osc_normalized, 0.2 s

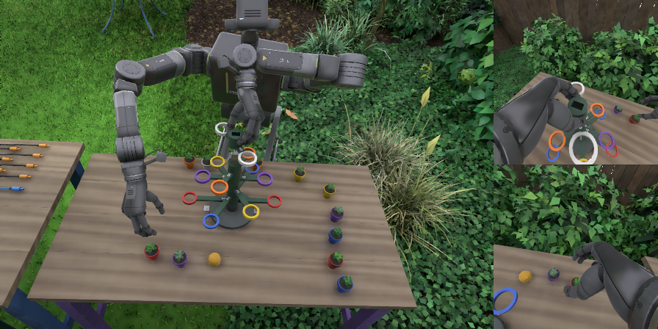R 735 -103 194, -1 42 -91, 100 1 0, 58, tips 15 10 124, 24 83 125, 6 84 125, -10 40 66, -21 39 59. L 504 70 378, 44 -29 -85, -55 -83 0, 36, tips 16 -21 124, 24 -72 125, 6 -73 125, -11 -42 56, -22 -41 51. Base. Camera 1155 214 998, -66 -11 -74, -24 97 7

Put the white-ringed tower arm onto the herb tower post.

[0.000, 0.000, 0.000, 0.000, 0.000, 0.000, -0.21, 0.000, 0.000, 0.000, 0.000, 0.000, 0.000, 0.000, 0.000, 0.000, 0.000, 0.000, 0.000, 0.000, 0.000, 0.000, -0.001, 0.002, 0.000, 0.000, 0.000, 0.000, 0.55, 0.000, 0.000, 0.000, 0.000, 0.000, 0.000, 0.007, -0.007, 0.001, 0.000, 0.000, 0.000, 0.000, 0.000, 0.000, 0.000, 0.000, 0.000]
